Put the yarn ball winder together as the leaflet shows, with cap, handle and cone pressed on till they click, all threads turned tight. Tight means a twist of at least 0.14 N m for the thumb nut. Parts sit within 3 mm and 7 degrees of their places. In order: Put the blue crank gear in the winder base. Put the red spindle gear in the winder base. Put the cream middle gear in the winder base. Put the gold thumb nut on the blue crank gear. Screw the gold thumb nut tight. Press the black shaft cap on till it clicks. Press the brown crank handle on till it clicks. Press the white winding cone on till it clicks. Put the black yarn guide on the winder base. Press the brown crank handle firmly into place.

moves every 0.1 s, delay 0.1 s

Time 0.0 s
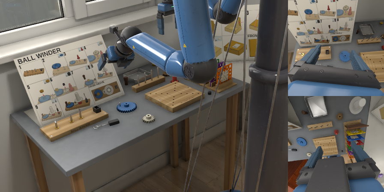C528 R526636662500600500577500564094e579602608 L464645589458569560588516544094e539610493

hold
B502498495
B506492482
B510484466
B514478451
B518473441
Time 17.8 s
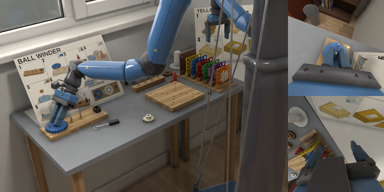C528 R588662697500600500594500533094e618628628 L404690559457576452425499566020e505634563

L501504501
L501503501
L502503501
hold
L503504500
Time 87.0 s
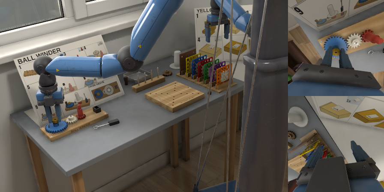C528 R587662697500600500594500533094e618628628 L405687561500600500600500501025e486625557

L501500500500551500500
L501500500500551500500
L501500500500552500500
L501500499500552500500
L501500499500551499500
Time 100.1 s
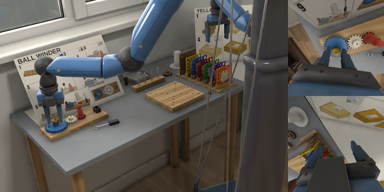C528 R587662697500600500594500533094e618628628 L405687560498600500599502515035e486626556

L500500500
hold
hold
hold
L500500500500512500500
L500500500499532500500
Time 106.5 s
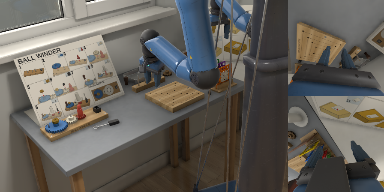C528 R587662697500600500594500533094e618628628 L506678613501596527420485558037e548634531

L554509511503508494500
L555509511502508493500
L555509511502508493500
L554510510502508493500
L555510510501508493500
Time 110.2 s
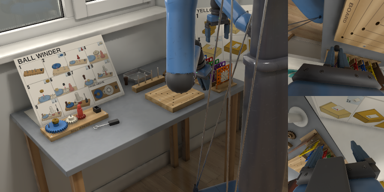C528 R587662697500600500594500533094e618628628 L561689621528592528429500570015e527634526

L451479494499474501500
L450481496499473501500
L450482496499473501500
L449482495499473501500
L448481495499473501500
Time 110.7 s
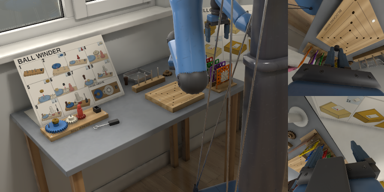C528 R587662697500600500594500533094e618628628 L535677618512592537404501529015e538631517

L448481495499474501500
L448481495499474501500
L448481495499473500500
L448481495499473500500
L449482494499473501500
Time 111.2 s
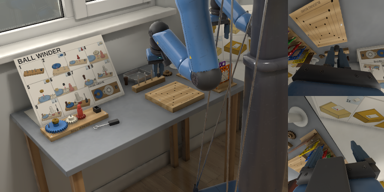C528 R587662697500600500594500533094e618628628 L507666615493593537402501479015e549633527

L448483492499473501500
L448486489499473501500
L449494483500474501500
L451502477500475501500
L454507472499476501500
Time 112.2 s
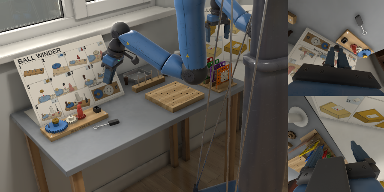C528 R587662697500600500594500533094e618628628 L454664594466593515461500408015e541638550

L458511466499476502500
L458512467500477502500
L459515469500479502500
L460519473500482501500
L464523481500488501500
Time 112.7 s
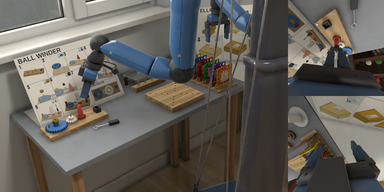C528 R587662697500600500594500533094e618628628 L431671576460592499502500400015e529639555

L469524488500494501500
L477521494
L486515498
L493507499
hold
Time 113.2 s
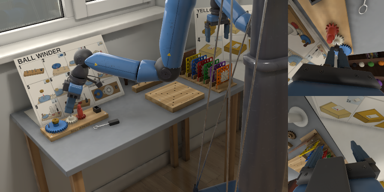C528 R587662697500600500594500533094e618628628 L416683571460592495514500401015e518637557

hold
hold
hold
L499502500499500500500
L498503500
L498503500
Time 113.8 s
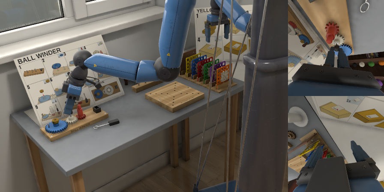C528 R587662697500600500594500533094e618628628 L416684570460591494514500401015e517637557

L499504500
L500505500
L500505500
L500505500
L500505500
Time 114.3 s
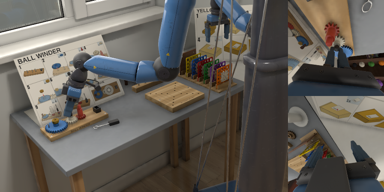C528 R587662697500600500594500533094e618628628 L415686570460591494514499401015e517637557

L500505500
L500507500
L500509500
L500510500
hold
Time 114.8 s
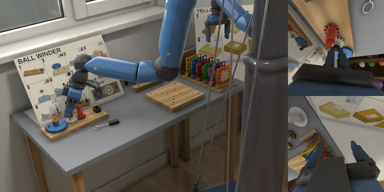C528 R588662697500600500594500533094e618628628 L415687571459591494514500401015e517637558

hold
L500508500
L500506500
L500504500
L500502500
L500499500
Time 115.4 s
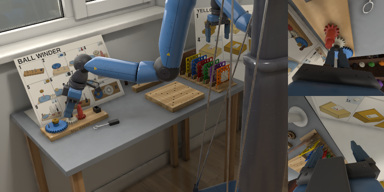C528 R587662697500600500594500533094e618629628 L415687571459591494514500401015e517637557

L500497500
hold
hold
hold
L501499500
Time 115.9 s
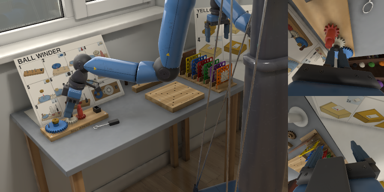C528 R587662697500600500594500533094e618628628 L415687571460591494514500401015e517637557

hold
hold
hold
L500499500500500500500
hold
hold
hold
L500499500500500500522
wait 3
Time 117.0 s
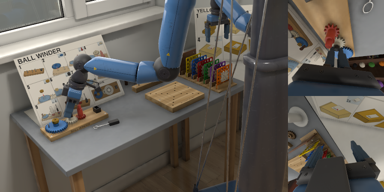C528 R587662697500600500594500533094e618628628 L415687571460591495514500401015e517637557

hold
hold
L502499500
L505490500499500500500
L508479501499501500500
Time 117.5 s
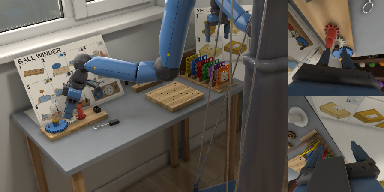C528 R587662697500600500594500533094e618628628 L415687571460591494514500401037e517637557

L512469503497507500500
L517467507494515499500
L521477518491525499500
L523488528488534499500
L523495532486537499500
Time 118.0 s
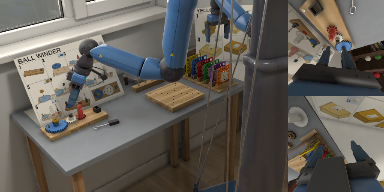C528 R587662697500600500594500533094e618628628 L423673575458591495491491401037e523638557

L523499533486538500500
L522500533487538500500
L523500533487538500500
L522499533487538501500
L523500533486538502500
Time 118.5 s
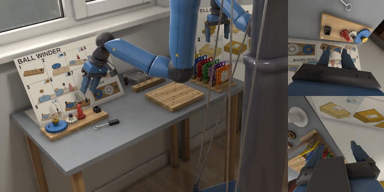C528 R587662697500600500594500533094e618628628 L436671592457590502429468437037e530639556

L523500533487538502500
L523500533487538502500
L522500533486537503500
L522500533486537504500
L523500534487538504500
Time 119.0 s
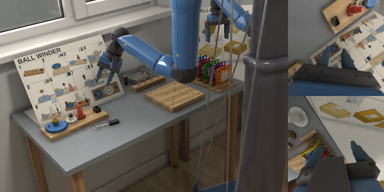C528 R587662697500600500594500533094e618628628 L450671611456589509411455510037e534639554

L523500534487538504500
L523499533487538505500
L523499533487538506500
L522501534487537506500
L520502535487537506500
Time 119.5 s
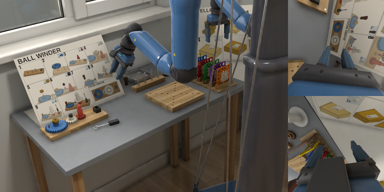C528 R587662697500600500594500533094e618628628 L463671629457588518449460576037e533639555

L518503535487537507500
L515505536487537508500
L509509539486536509500
L501513540486534509500
L493517536488528508500
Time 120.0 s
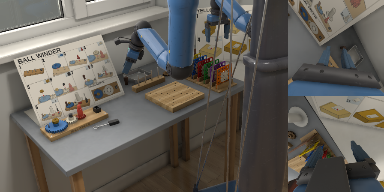C528 R587662697500600500594500533094e618628628 L472674649458588524518481597037e529638563

L488518529491520506500
L490516519495512504500
L494512510497507502500
L497506503499503501500
hold
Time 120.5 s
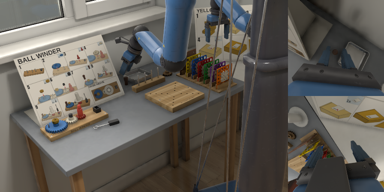C528 R587662697500600500594500533094e618628628 L469683663458587525551500586037e525636575

hold
hold
L500509500
L501518500
L501519500
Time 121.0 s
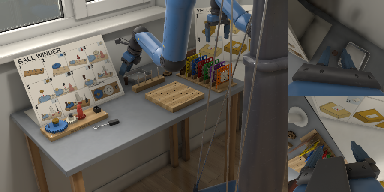C528 R587662697500600500594500533094e618628628 L468685664458587526551500586037e524636575

L500516500
L500509500
hold
hold
L500499499500500500463
hold
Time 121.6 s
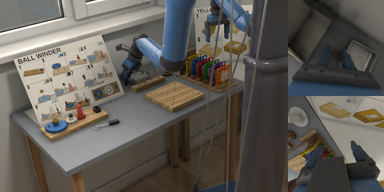C528 R587662697500600500594500533094e618628628 L468692664458587526551500586037e524636575

hold
hold
L501500500
hold
L500498500
L500490499
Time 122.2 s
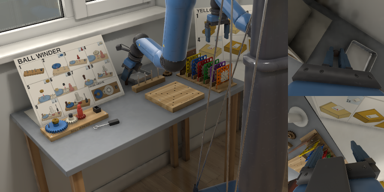C528 R587662697500600500594500533094e618628628 L469692664457587526551500586020e525636575

L501480496
L506472487
L509467476
L508465467500498500500
L504466462500496500500
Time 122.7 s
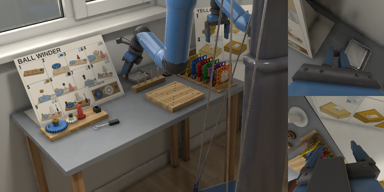C528 R587662697500600500594500533094e618628628 L471680658458587526551499586020e527637569

L492473458499493500500
L480482455499489501500
L471490455499487500500
L466496455499486500500
L464498456500485501500
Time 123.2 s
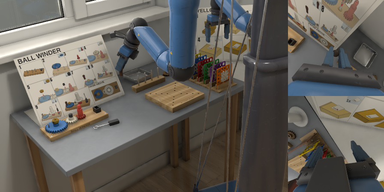C528 R587662697500600500594500533094e618628628 L464667635454587519538499593020e531639558

L464499457500484501500
L464500457499484500500
L463500457499485500500
L463500457499485501500
L464500457499485501500
